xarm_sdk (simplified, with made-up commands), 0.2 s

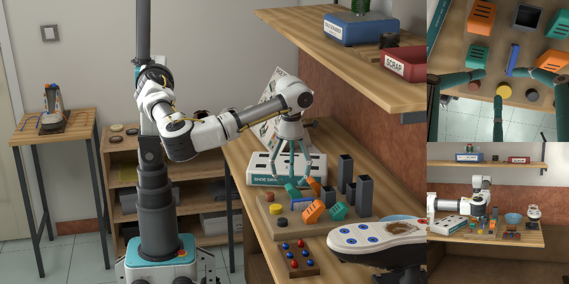R 476 -472 123, 0 0 -100, -22 -97 0, 50, tips 0 -29 200, 28 16 200, -28 17 200. Base. Camera 203 -1986 888, 2 92 -38, 100 -5 -5
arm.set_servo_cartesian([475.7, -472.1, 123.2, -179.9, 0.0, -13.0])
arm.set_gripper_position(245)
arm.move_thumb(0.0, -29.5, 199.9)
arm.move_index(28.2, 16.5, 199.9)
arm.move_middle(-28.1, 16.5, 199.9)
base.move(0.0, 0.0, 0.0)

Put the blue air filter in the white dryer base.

arm.set_servo_cartesian([490.6, -488.7, 98.6, -180.1, -0.3, -3.5])
arm.set_gripper_position(195)
arm.move_thumb(0.0, -25.5, 199.9)
arm.move_index(23.2, 13.5, 199.9)
arm.move_middle(-23.1, 13.5, 199.9)
